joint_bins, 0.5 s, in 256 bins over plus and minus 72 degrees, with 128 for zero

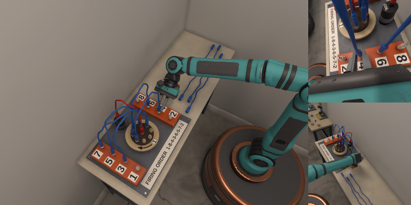R joints 17 1 111 43 70 78, 674 -37 93, 23 60 -77, 93 -36 0, 16. Camera 625 523 1014, 8 -53 -84, -98 -17 2

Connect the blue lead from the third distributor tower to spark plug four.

128 128 128 128 128 128 63
